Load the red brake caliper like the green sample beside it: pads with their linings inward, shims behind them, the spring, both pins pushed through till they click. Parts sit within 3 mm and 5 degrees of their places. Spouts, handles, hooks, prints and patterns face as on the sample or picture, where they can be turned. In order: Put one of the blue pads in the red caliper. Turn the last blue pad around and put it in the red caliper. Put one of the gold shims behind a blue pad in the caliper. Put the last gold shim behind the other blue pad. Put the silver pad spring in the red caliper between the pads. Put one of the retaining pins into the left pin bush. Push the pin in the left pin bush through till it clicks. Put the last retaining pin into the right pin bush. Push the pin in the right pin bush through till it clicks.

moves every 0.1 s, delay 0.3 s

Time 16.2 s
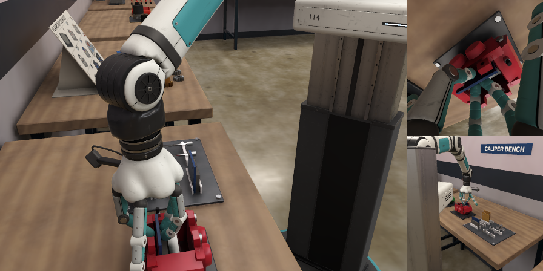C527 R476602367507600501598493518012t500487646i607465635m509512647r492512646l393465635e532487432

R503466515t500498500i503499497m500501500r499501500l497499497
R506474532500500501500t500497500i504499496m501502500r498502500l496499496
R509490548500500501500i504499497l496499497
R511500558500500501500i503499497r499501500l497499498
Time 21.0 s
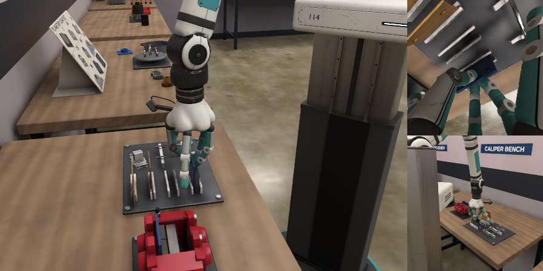C527 R489608434500600500598500518002t500492646i599468640m506508647r494508647l399467639e527454457

hold
Rt500513492i496501502l505501502
Rl505501502
R500498501
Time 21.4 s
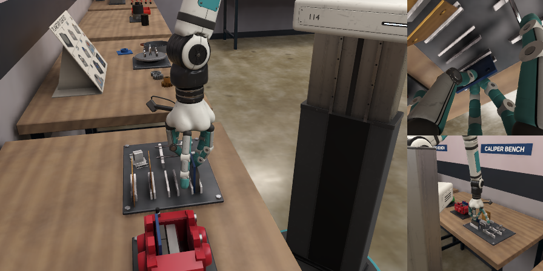C527 R489608434500600500598500518002t500492646i595470643m506508647r494508647l405469643e527454457

Ri498501501r508489492
R500497500t500516490m491488492r509487491l500500501
R501491500t500522485m488484487r513483486l499500500
R501484501t500522484i499500500m487483486r513482485
R500474501t500522484i499500500l501501500
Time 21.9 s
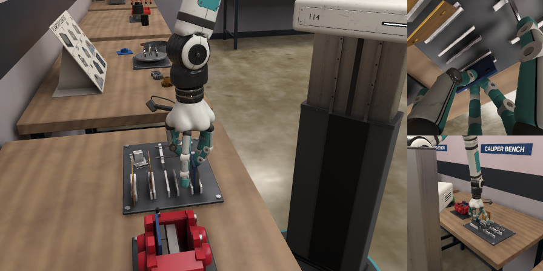C527 R489608434500600500598500518002t500492646i591471644m506508647r494508647l411471645e527454457

R500464501500501500500i499500500r513481485
R500451498500504500500
R501445494500509500500
R501455486500520500500
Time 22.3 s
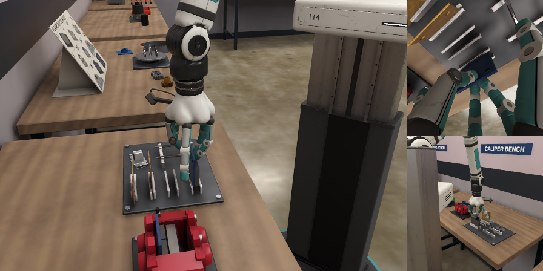C527 R489600434500600500598500518002t500493646i590471645m506508647r494508647l411471645e531446460

R501471478500531500500
R500485474500536500500
R500493474500538500500
R500497475499538500500
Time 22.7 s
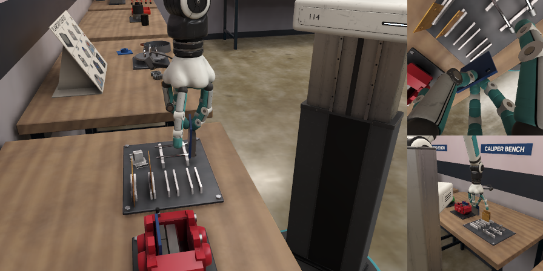C527 R489582431499600500600501502001t500493646i589471645m506508647r494507647l411471645e539437463

R500498474499537501500
R500499475499537501500
R500499474499538501500
R500499474498538500500
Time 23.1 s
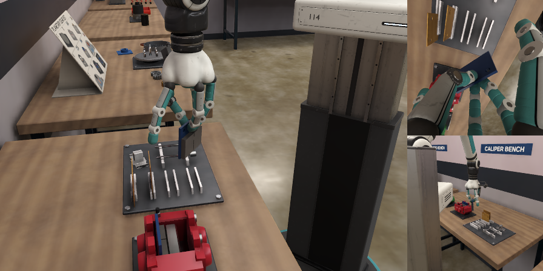C527 R488579418499600500583501444001t500493646i589471645m506508647r494507647l411471645e542439458

R500499475498537500500m488484487r514481484
R501499475499537501500
R501499475499537501500
R501499474498538501500
